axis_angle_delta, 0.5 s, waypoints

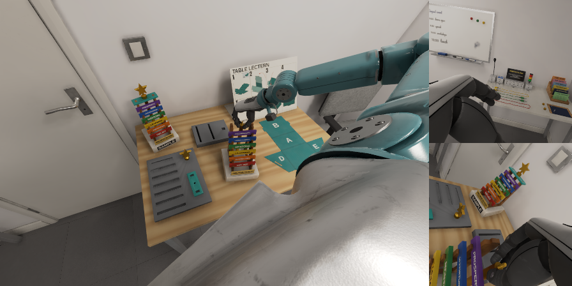R 365 -439 1022, 0 0 -100, 96 27 0, 8, tips 15 36 123, 21 57 125, 4 59 125. L 381 485 1344, 75 14 -64, 15 -99 -4, 96, tips 15 12 123, 21 -106 124, 4 -106 125. Base. Head -42 51. Camera 90 -51 1480, 47 -42 -77, -67 -75 0

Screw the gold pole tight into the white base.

right position: 0.2 0.0 0.0; rotation: -0.01 -0.01 -1.00 37.7; gripper: 0.0; thumb: 0.1 0.7 -0.2; index: 0.0 -0.5 -0.2; middle: 0.0 -0.3 -0.1
left position: 0.0 0.0 0.0; rotation: 0.18 0.98 0.09 0.2
base: 0.0 -0.1 0.0
